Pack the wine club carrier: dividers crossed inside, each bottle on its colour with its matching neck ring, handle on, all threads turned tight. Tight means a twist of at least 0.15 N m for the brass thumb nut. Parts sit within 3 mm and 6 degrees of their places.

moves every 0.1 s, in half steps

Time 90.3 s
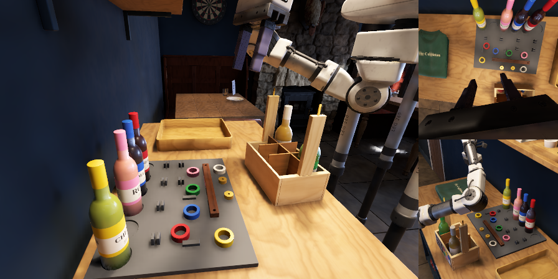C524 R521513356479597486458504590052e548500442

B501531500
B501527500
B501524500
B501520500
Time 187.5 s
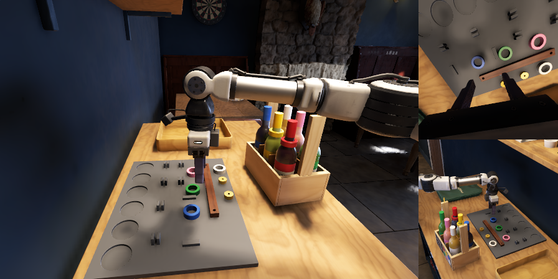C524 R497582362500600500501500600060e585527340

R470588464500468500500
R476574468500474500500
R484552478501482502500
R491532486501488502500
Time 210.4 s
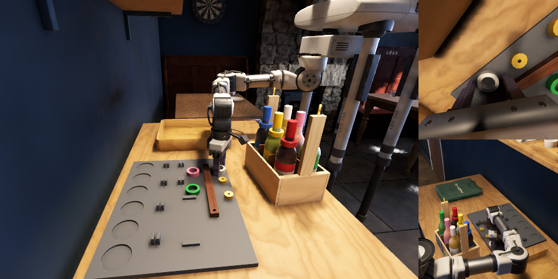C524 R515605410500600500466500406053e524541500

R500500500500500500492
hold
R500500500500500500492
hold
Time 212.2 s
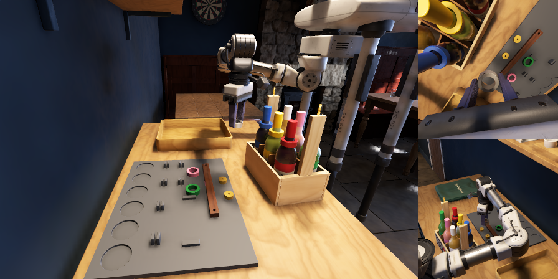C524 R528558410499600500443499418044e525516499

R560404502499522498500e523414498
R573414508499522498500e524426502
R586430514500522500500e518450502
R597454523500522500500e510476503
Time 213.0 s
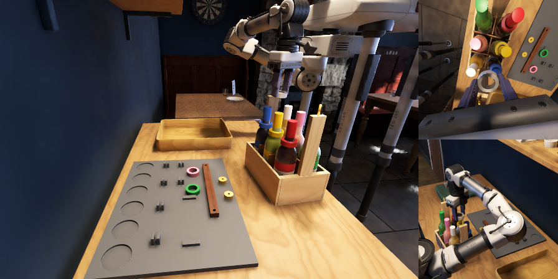C524 R564538419499600500421499439044e532496502

R558526526499512498500
R533524516
R513520506
R503514501
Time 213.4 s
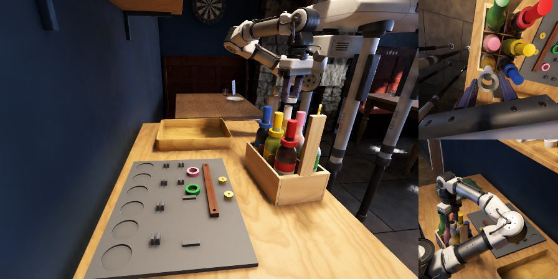C524 R572543422500600500417500444044e532496503

R500506500
hold
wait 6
R500502500
R500506500
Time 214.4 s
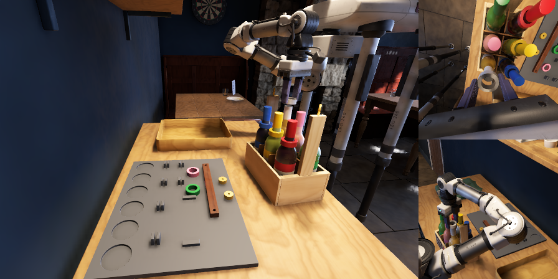C524 R572544422500600500418500443044e532497503

R500510500
R499510498e494514494
R499508498e490522489
R499508498e489526487
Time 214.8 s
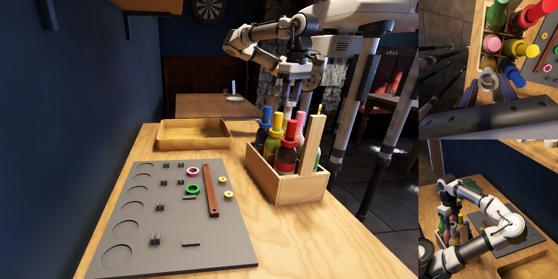C524 R572546422500600500417500443044e531499502

R500508500501500502500e492520488
R500506500
hold
R500502500
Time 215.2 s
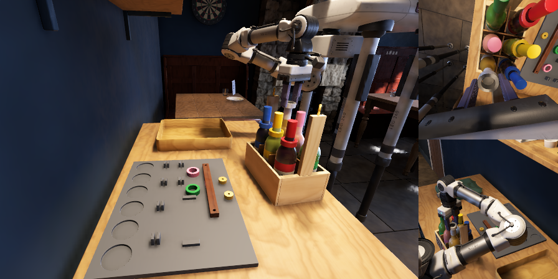C524 R572547422499600500418499443044e530502501

hold
hold
hold
R500514500
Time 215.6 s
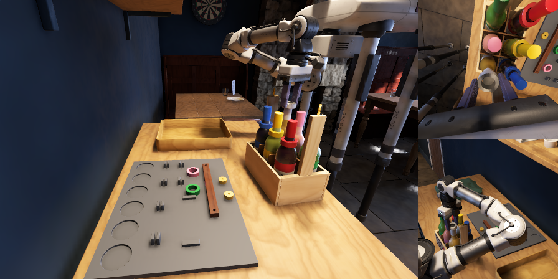C524 R572547422499600500417499444044e530502501

R500532500
R500546500
R500550500
R501552502e494518502
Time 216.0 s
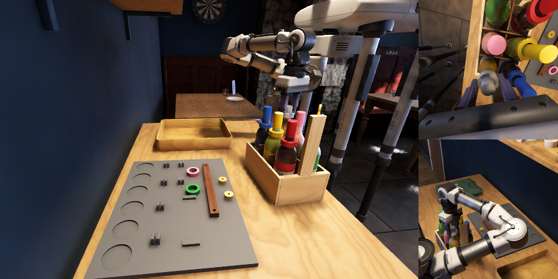C524 R572557422499600500417499444044e528506501

R501548502e494518502
R498536501e496514501
R499524498500500500512e497510497
R500512500e498504501
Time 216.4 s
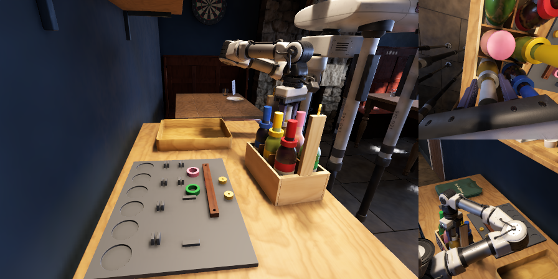C524 R572564422499600500417499444044e527509501

hold
hold
hold
hold
R500480500
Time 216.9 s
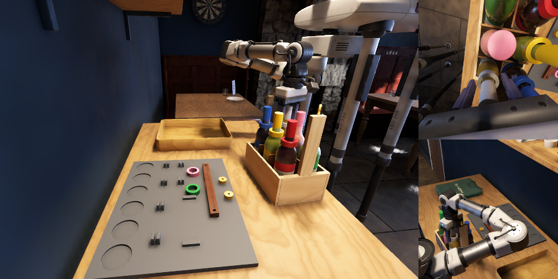C524 R572564422499600500417499444056e527509501

R500460500
R500444500
R500438500
R500440500e511470500
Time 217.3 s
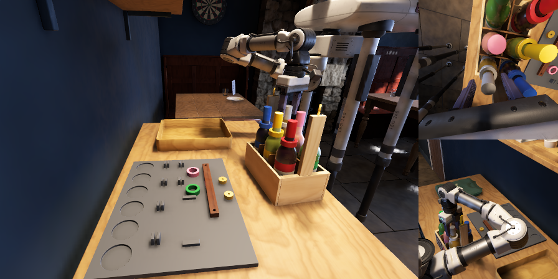C524 R572554422499600500417499444056e529505501

R499446498500500500504e511470500
R489458493500498500500
R476468487
R453470476502492499500
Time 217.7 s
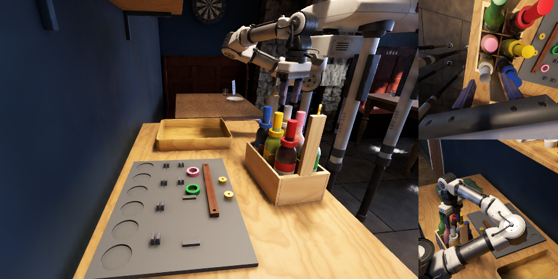C524 R570544421499600500418499443056e530501501

R431468467500488500500
R412472461500484500500e495510485
R399482460500482500500e494512483
R392502464500480500500e492522488
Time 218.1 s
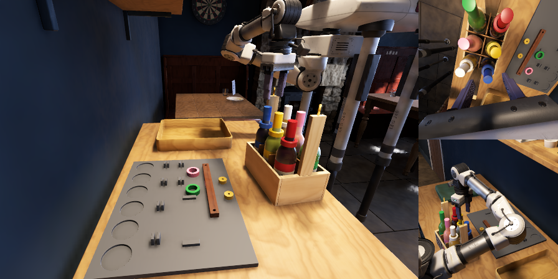C524 R552538413500600500425500434060e529503497

R392524470500480500500e490528491
R397546479501480502500e496514501
R404562485499480503500e496516506
R410576492499480503500e491534503
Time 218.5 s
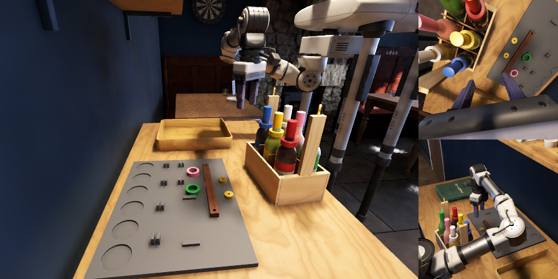C524 R531547408500600501435500424060e527508497

R417586493498480501500e487548498
R423592493498482501500e487552500
R428592494498482501500e489554500
R430594495500480500500e491552493
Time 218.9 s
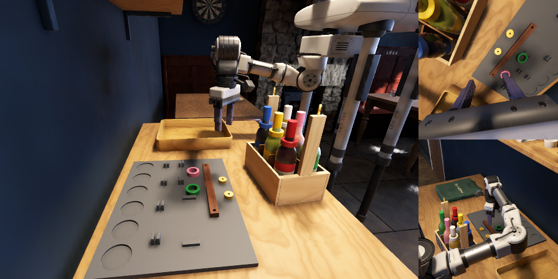C524 R514565407500600500446500416060e525518496

R430596495501480502500e493552492
R430596495499482503500e495550491
R433594496499482503500e495548487
R437584497500484500500e498552482
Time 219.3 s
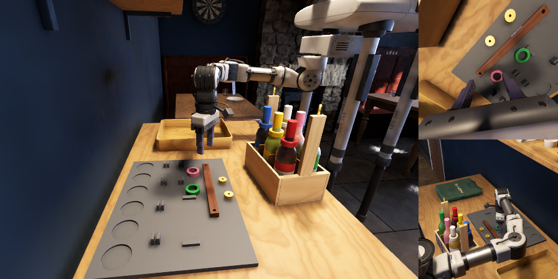C524 R500585406500600500458500409060e524529494

R446572496500486500500
R461556497501490502500
R475532496499492503500
R489516498
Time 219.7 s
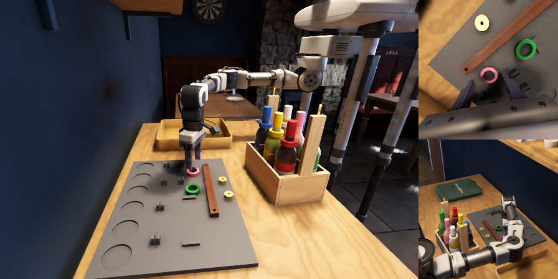C524 R491596405500600500466500406060e524536490

hold
hold
hold
hold
R502510499
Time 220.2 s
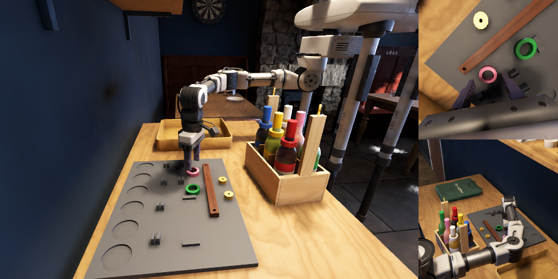C524 R491597405500600500466500406060e524537490

R502522499
R502532499
R500534500
R500530500
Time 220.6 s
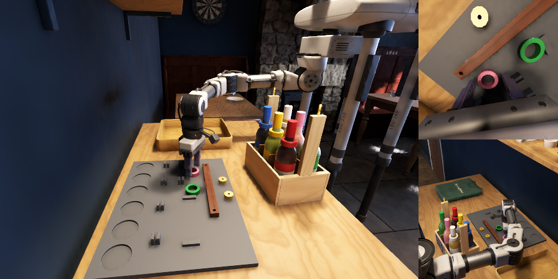C524 R491603405500600500466500406060e524540490

R500520500
R500510500
hold
hold
R500500500500500500492
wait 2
